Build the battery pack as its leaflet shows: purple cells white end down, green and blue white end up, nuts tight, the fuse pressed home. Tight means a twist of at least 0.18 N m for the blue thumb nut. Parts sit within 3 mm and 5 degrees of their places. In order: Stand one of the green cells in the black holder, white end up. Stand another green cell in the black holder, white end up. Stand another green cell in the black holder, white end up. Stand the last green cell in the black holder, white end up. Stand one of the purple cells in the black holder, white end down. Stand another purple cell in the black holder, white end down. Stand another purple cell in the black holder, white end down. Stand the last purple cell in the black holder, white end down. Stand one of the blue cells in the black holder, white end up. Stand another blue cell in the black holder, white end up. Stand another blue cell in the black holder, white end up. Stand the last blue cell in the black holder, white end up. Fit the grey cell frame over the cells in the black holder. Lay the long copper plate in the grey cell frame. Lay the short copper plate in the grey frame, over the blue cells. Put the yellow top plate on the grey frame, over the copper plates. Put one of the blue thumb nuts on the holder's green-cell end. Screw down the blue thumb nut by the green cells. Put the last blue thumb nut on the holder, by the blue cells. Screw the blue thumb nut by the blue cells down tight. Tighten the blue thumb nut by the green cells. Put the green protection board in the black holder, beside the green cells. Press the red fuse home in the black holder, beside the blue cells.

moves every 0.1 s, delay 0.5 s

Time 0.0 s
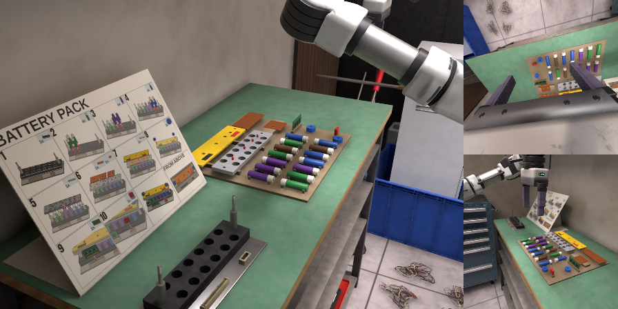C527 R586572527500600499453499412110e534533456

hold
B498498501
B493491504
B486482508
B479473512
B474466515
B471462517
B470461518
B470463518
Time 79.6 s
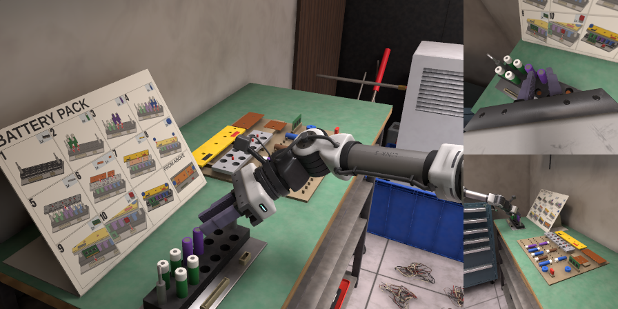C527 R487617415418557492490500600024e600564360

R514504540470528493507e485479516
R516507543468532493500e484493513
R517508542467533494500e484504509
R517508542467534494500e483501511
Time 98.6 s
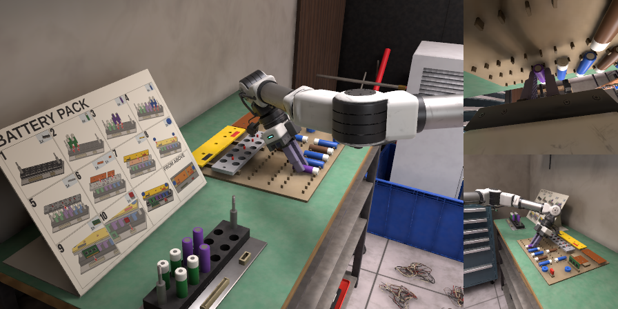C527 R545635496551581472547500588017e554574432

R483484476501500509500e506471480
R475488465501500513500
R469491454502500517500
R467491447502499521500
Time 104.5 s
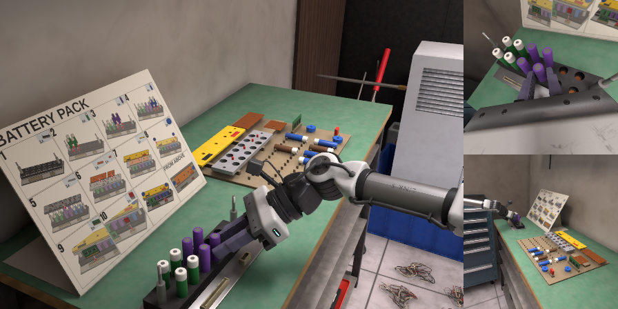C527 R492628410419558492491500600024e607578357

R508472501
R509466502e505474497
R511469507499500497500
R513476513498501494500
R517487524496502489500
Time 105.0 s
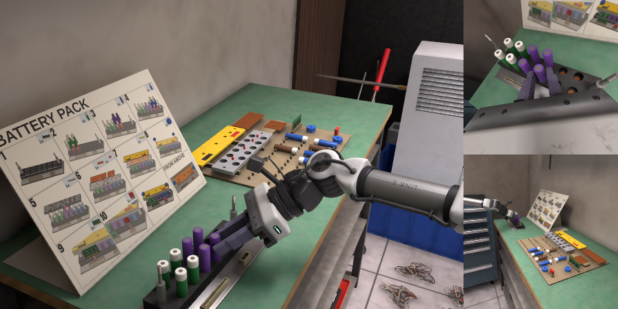C527 R492626410419558492491500600024e608576356

R521496535494502484500
R525503547493503479500e463465525
R528508554492504475507
R530509557492505473500
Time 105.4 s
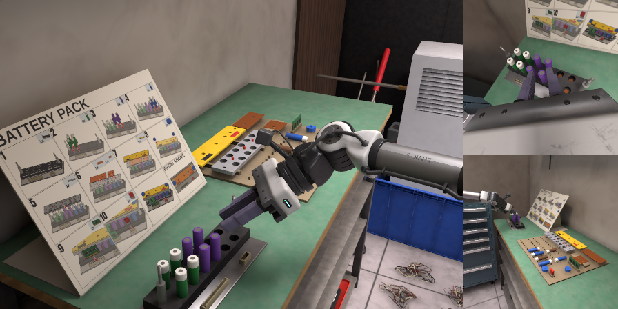C527 R496614411420559492491501600024e609567355

R531509558493506472500
R532510559494507471500
R532510559494507471500
R532510559495507471500
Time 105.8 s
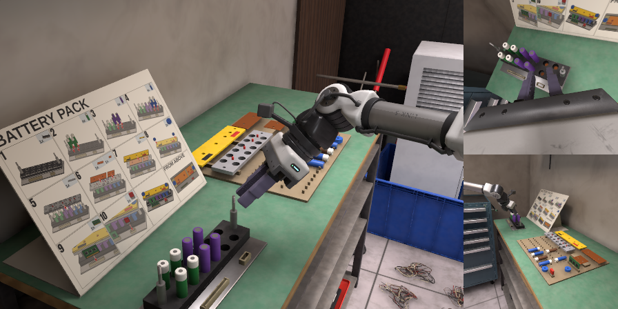C527 R505611424433574489495510599024e600554361

R531509559495507472500
R532509559496507472500
R532509559497507471500
R532508559499507471500
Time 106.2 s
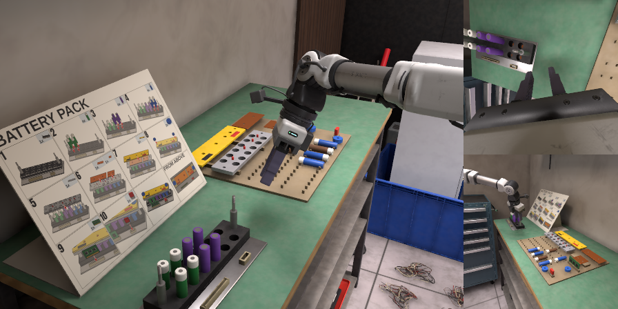C527 R518615447465592484509521597031e581547378

R531508558500507472500e479516563
R529508553500506475500e486508560
R525507546500505478500e491507555
R518511533501503484500e494513540
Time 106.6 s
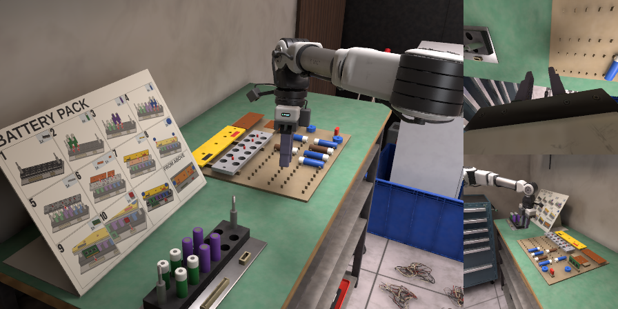C527 R531618471501598478528521594031e565549401

R511515521501502490500
R505517510501501495500
R502516504
R500511501
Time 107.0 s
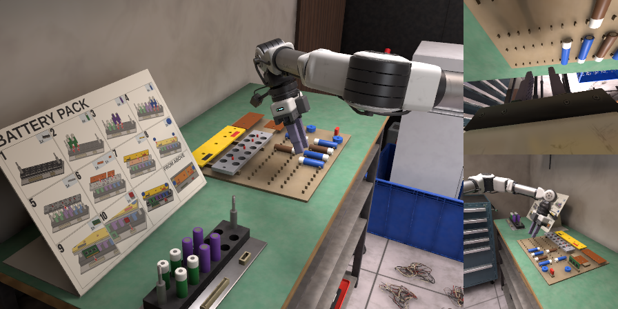C527 R544621495536589474543509590031e556556427

R500506500
hold
R500501500
hold
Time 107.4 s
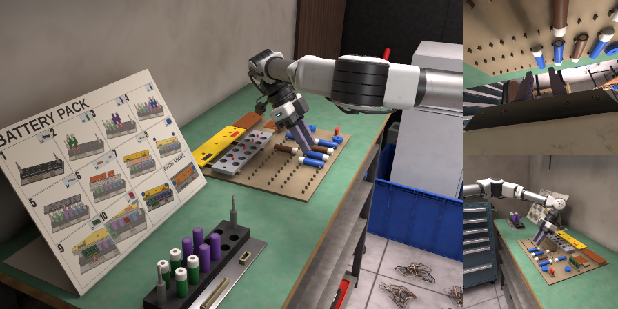C527 R550627505550582472547501588031e554561439

hold
hold
R500501499
R500503499
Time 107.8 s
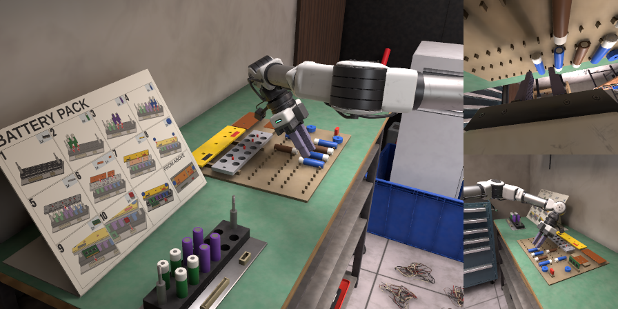C527 R550630505550582473547501588031e554563439

R499507500
R499510500
R499511500
R499510500
R499508500500501500500
R499505500
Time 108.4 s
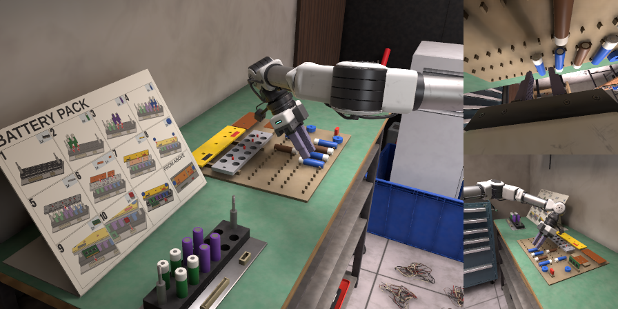C527 R550631505550582473547501588031e554563439

hold
hold
R500500500500500500478
hold
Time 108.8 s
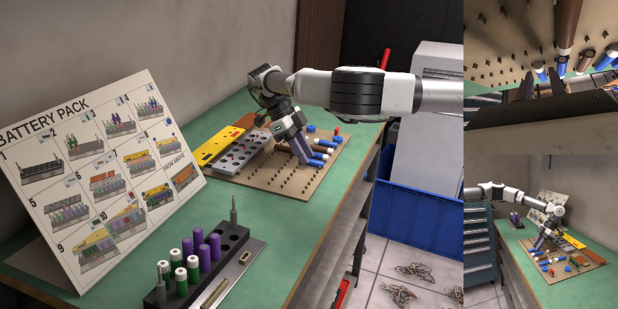C527 R550635505550582473547501588031e554566439

hold
hold
hold
hold
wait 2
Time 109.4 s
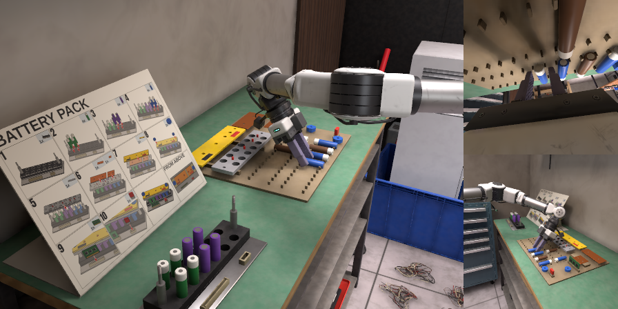C527 R549636505550582472548501588031e554566440

R500499500
R500496500
R500490499
R500484499
R500477500
R499473499e502478499
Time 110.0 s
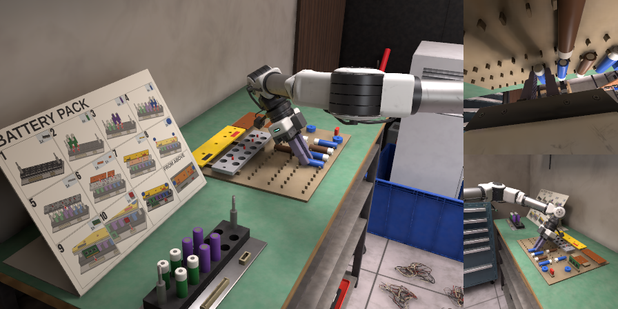C527 R549636505550582472548500588017e554566440

R496474495500499503500e503470497
R490479490500498507500e504472490
R479485480500498514500e506472479
R468490470500497520500e508472470
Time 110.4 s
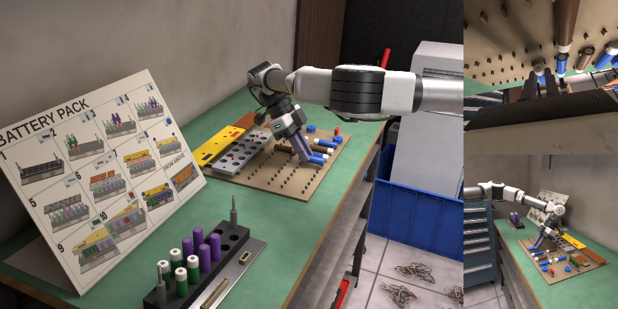C527 R549632505550582472548501588017e554564439

R458493461500495526500e510475461
R452493456501494529500e514476455
R449492453501494531500e516480453
R448491451502494531500e517491450
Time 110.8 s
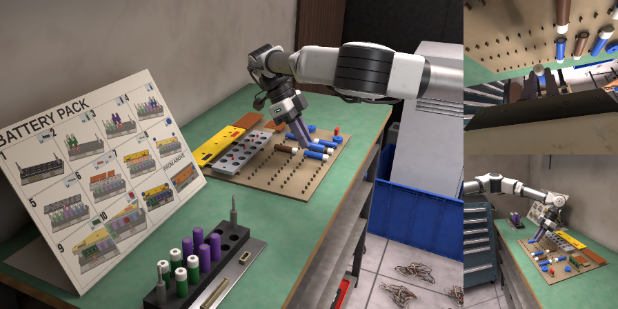C527 R547622503546584473547503588017e555554437

R449490451503494531500e518499450
R451489450503494530500e521497452
R455488449504494529500e522505452
R459488448505494529500e525509451
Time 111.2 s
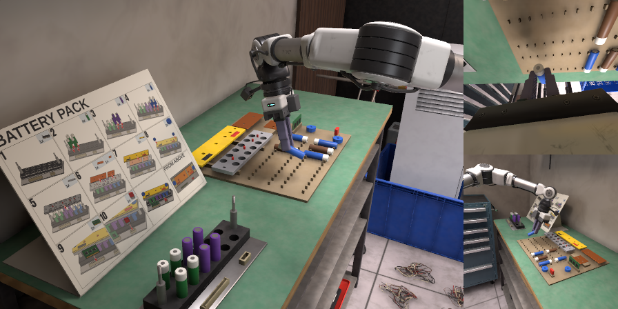C527 R531619488517596476538516591017e559544422

R463490447506493528500e528509453
R468489447507494527500
R475489446509494525500
R482490446510495524500
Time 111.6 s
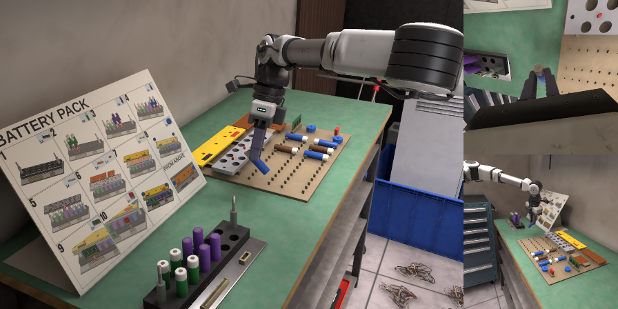C527 R510615468477595480520525595017e567541402

R489493451510495521500
R495498458509496517500
R499506469507497512500
R500514479504499508500
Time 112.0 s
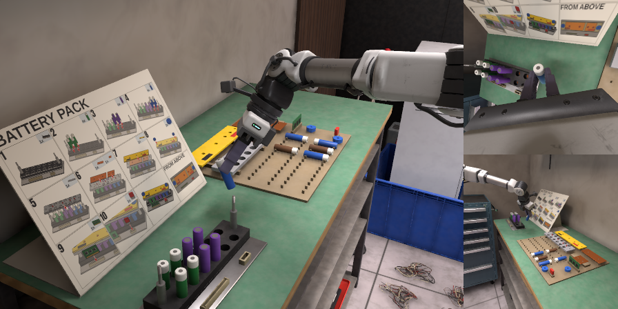C527 R494611447443581484502521598017e578544383

R500523490502499504500e506520493
R500527497
R500526499
R500521499
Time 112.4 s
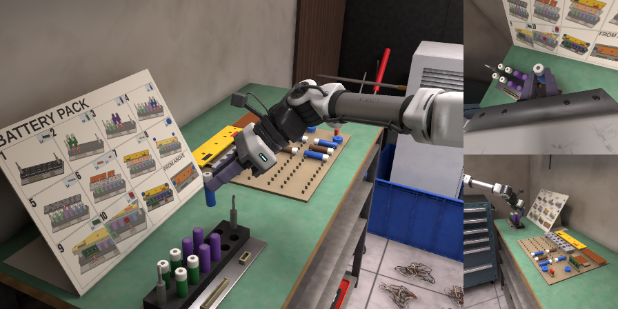C527 R489608427423563490491505600017e593552366

R500513500
R500506500
hold
R500501500
